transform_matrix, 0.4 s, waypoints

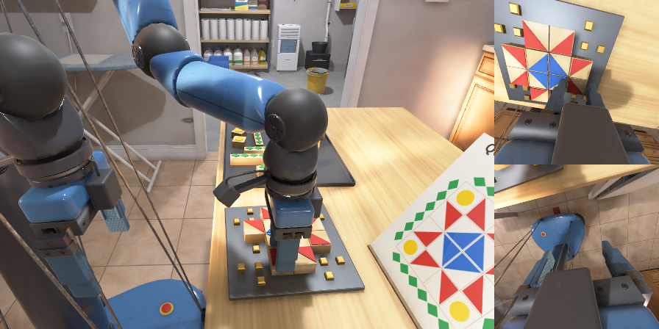R 171 -228 108, 10 0 -99, 0 -100 0, 94. L 413 -169 44, 0 1 -100, 8 -100 -1, 42. Base. Camera 348 -501 406, 2 85 -52, 100 -2 1
right matrix: 0.995 0.001 0.102 0.171 0.001 -1.000 0.001 -0.228 0.102 -0.001 -0.995 0.108; gripper: 0.094
left matrix: 0.997 0.080 0.001 0.413 0.080 -0.997 0.006 -0.169 0.002 -0.006 -1.000 0.044; gripper: 0.042
base: 0.000 0.000 0.000

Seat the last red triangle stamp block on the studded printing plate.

right matrix: 0.995 0.001 0.102 0.171 0.001 -1.000 0.001 -0.228 0.102 -0.001 -0.995 0.109
left matrix: 0.995 0.097 0.001 0.415 0.097 -0.995 0.006 -0.164 0.002 -0.006 -1.000 0.062
